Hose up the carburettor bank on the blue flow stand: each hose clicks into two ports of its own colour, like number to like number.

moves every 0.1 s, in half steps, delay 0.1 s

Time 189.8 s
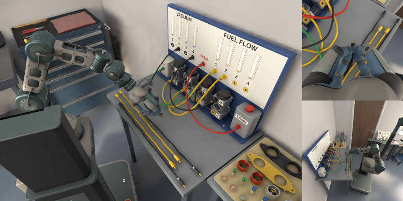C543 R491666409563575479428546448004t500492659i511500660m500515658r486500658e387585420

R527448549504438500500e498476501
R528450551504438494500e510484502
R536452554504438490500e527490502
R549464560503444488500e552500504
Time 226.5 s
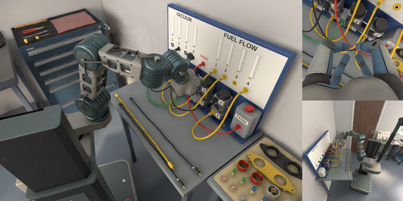C543 R526641410531585544543529414028t500476657i524500658m500524657r476500657e444578393

R399520569487462510500
R398518567487462510500
R400518566489462511500
R398520567491462510500
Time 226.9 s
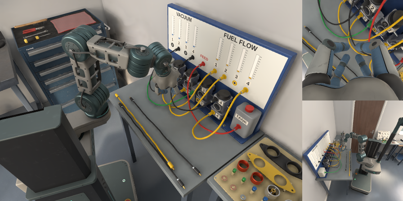C543 R504645423515590542563524426028t500476657i524500658m500524657r476500657e433575403

R399520569493460509500
R399520569496460510500e457500522
R402526566500458511500
R408538559505458513500
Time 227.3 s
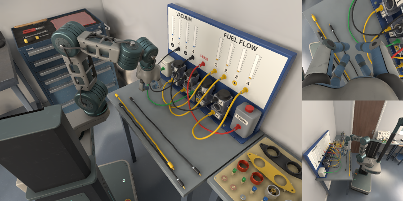C543 R480650438495592540582526449028t500476657i524500658m500524657r476500657e420575411

R420564547517458515500
R439588530527460517500
R465604509536466517500
R485606495537472517500
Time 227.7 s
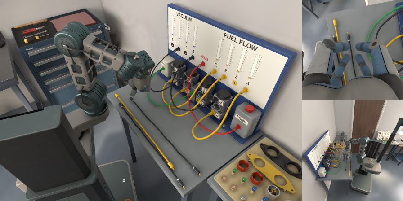C543 R466664445475584548588540476028t500476657i524500658m500524657r476500657e424575411

R494588492531480513500
R497564493523486508500
R496534495512494502500
hold
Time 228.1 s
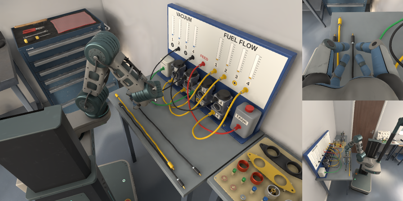C543 R464681444460570560586551497028t500476657i524500658m500524657r476500657e450581401

R500500500
hold
R500500504500500500500
R483502527
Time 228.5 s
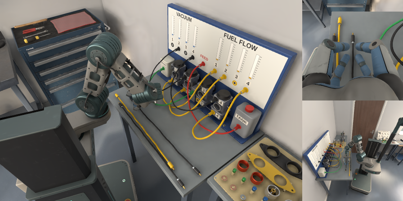C543 R464681444461570560586551497028t500476657i524500658m500524657r476500657e451582400

R470510552
R468530557
R474548546500498500500
R485552526
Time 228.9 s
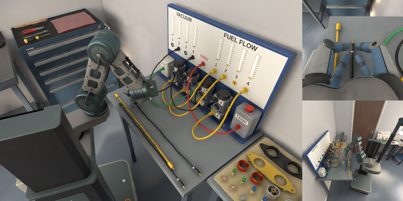C543 R459686454461569560586551498028t500476657i524500658m500524657r476500657e451582405

R495544509
R500524500
R501510497
Rt500504500i495500500m500499502r501500502
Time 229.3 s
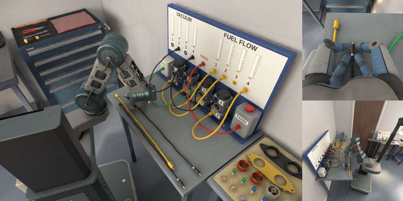C543 R457693456460569560586551499024t500476657i524500658m500519655r481500655e457586407

Rr500500502
Rt500504500i495500500m500500502r500500502
Rt500504500i494500500m500499502r501500502
Rt500504501i495500500m500498502r501500502
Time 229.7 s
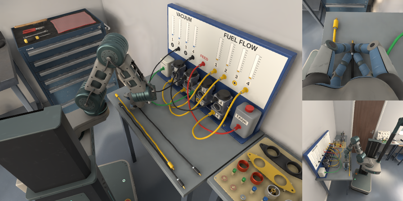C543 R457693455460569560586551499016t500481657i519500658m500516656r484500656e457586407

Rt500504500i494500499m500498501r502500501
Rt500505500i494500500m500502501r498500501
Rt500506500i495500500m500502500
Rt500505500i495500500
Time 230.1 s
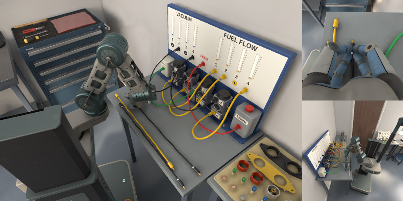C543 R457693455460569560586551499010t500486658i512500658m500515657r485500657e457586407

Rt500506500i494500500
Rt500507499i494500499
Rt500507499i493500499
Rt500505498i495500498m500500501r499500501
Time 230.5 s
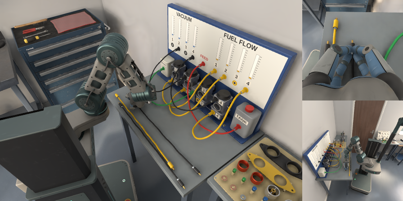C543 R457693455460569560586551499007t500490659i510500659m500515657r485500656e457586407

Rt500508495i488500493m500493497r507500497
Rt500508495i488500493m500492497
hold
Rt500508496
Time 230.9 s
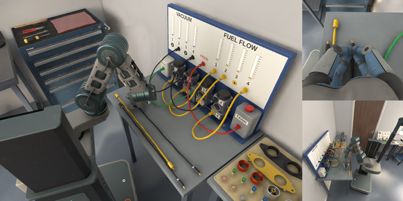C543 R457693456460569560586551499005t500491658i509500659m500515657r485500656e457586407

Ri488500494
hold
hold
R500476500
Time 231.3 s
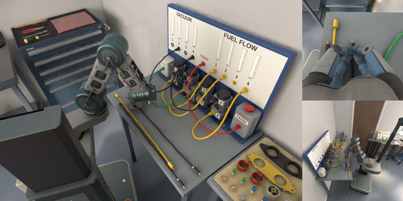C543 R457693456460569560586551499005t500491659i510500659m500514657r485500656e457586407

R500446500
R500418500498502501500
R503406497498504501500
R513400486496510500500
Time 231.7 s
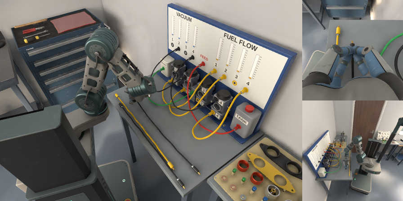C543 R458680456461570560586551497004t500492658i509500659m500515657r485500657e448581407

R524398475491518499500
R532398473487528499500
R539404484484536498500
R540420513483546496500
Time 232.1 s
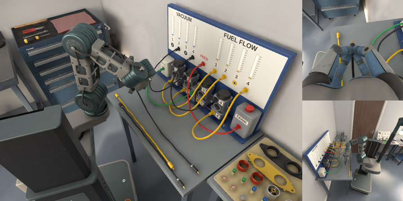C543 R463659451472576559585548479005t500491659i510500660m500515657r485500657e431576408

R539436546485554495500
R534452575487558495500
R531464589491558493500
R531470593496560491500
